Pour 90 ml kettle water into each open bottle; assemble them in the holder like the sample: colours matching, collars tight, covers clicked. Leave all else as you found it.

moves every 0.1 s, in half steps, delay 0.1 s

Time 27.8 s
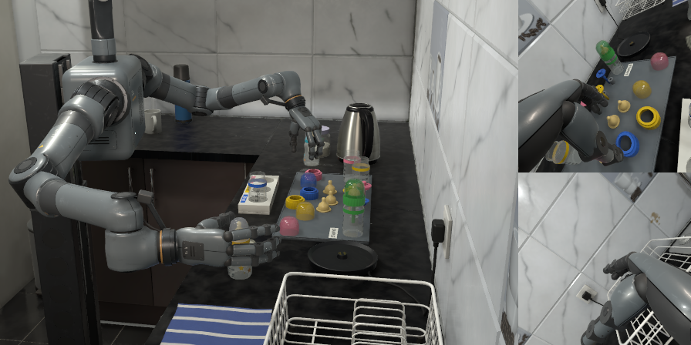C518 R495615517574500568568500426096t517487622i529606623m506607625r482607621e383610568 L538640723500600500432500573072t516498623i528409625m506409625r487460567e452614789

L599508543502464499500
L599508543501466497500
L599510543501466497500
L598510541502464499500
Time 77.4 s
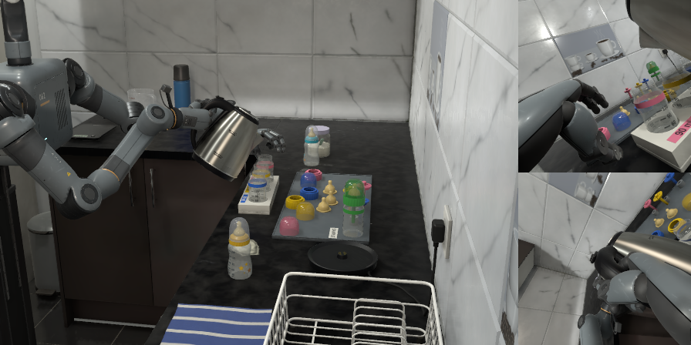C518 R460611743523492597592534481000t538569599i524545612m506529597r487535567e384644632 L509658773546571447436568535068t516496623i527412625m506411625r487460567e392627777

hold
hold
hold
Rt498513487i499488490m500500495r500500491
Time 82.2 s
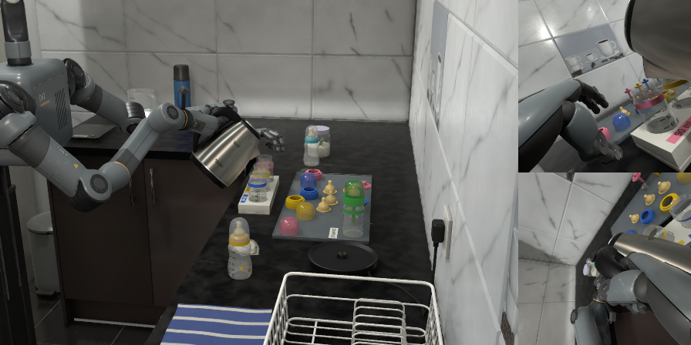C518 R464617748516495599584553489000t539571599i523542608m506535571r487534564e391638633 L509658773546571447436568535068t516496623i527412625m506411625r487460567e392627778

R498490501496500500500
R497492499
hold
hold
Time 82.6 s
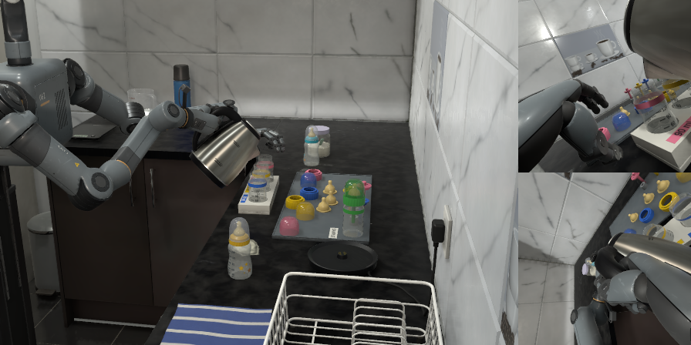C518 R464617748517496599583555488000t539571599i523542608m506535571r487534564e392637633 L509658773546571447436568535068t516496623i527412625m506411625r487460567e392627778

R497494499
R500492500496500500500
R500490500
R500488500496500500500e511492498
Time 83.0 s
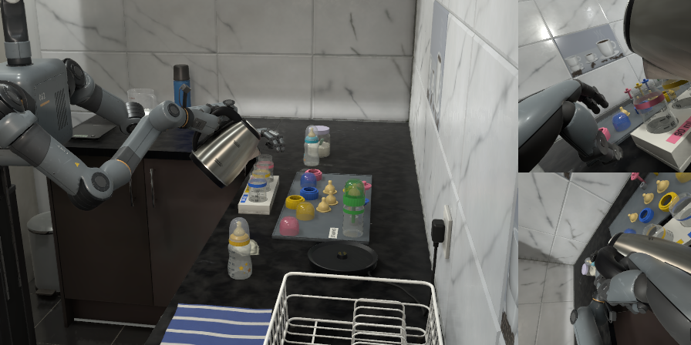C518 R465617748517496599582556488000t539572599i523542608m506535571r487534564e393637633 L509658773546571447436568535068t516496623i527412625m506411625r487460567e392627778

Re510492497
R497492499
hold
hold
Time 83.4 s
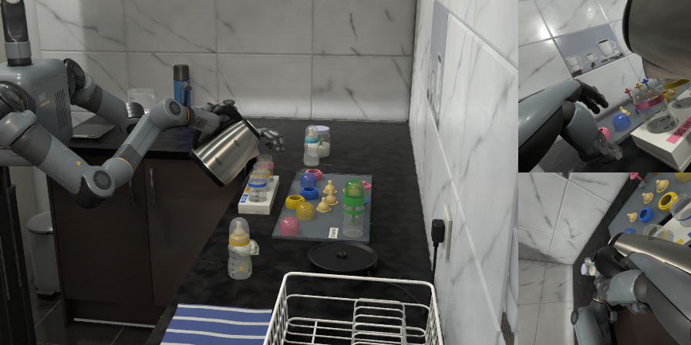C518 R465616749517497599582556488000t539572598i523542608m506535571r487534564e393636633 L509658773546571447436568535068t516496623i527412625m506411625r487460567e392627778

R497492499496500500500
R500490500
R500490500496500500500
R500492500
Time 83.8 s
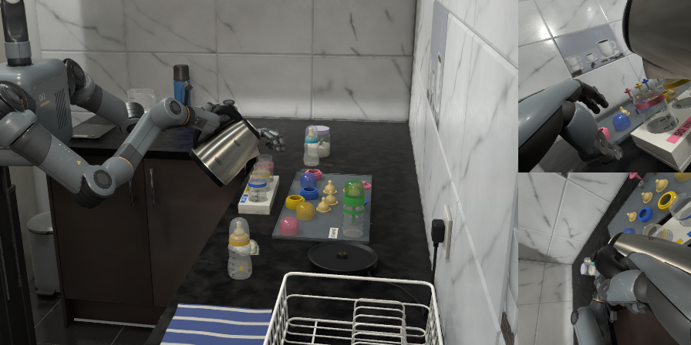C518 R466616749517497599581557488000t539572598i523542608m506535571r487534564e394636634 L509658773546571447436568535068t516496623i527412625m506411625r487460567e392627778

R497492499496500500500
hold
hold
hold
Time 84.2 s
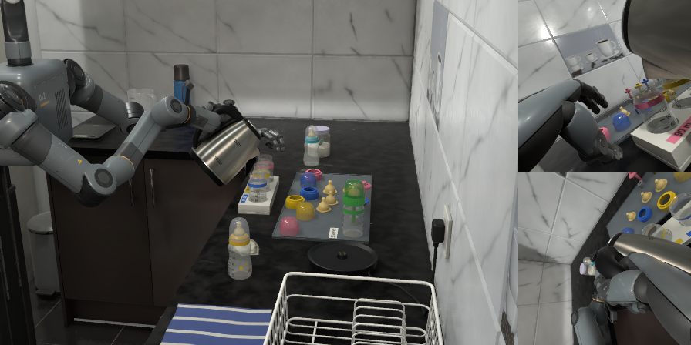C518 R466615749517498599580559488000t539572598i523542608m506535571r487534564e394635634 L509658773546571447436568535068t516496623i527412625m506411625r487460567e392627778

R499492498
R500490500496500500500
R500490500
R500490500494500501500
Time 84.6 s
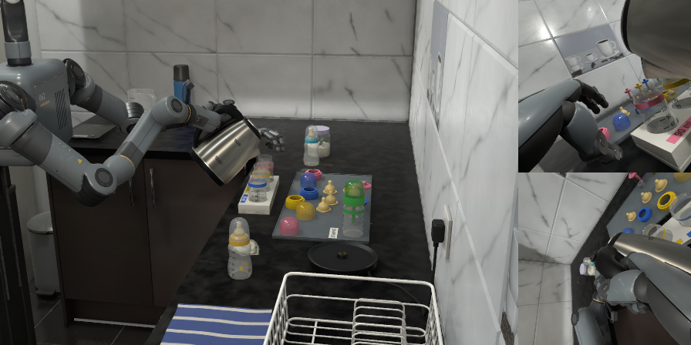C518 R466615749517498599580559488000t539572598i523542608m506535571r487534564e395635634 L509658773546571447436568535068t516496623i527412625m506411625r487460567e392627778

hold
hold
hold
R497494499
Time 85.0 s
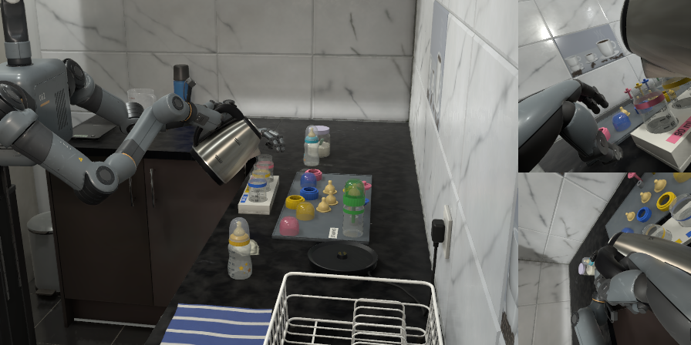C518 R467615749517499599579560487000t539572598i523542608m506535571r487534564e395634634 L509658773546571447436568535068t516496623i527412625m506411625r487460567e392627778

R498492501496500500500
hold
R498490501496500500500
R500492500496500500500
